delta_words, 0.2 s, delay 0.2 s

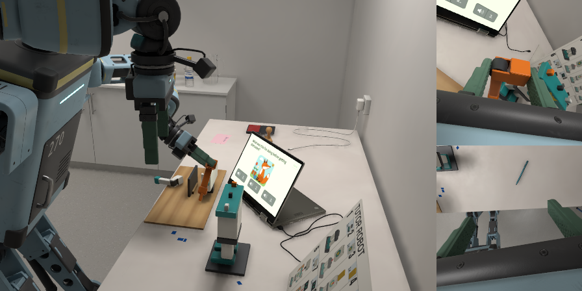R -99 266 647, 0 100 0, -2 0 -100, 110. L -19 542 1148, 80 57 -20, 18 -55 -82, 53. Base. Camera 757, 1 39 92, 100 -1 0

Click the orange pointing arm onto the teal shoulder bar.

R right 0 L right 35 up 34 near 40 tipaway 23 cw 11 tipright 15 close 9 B500500500
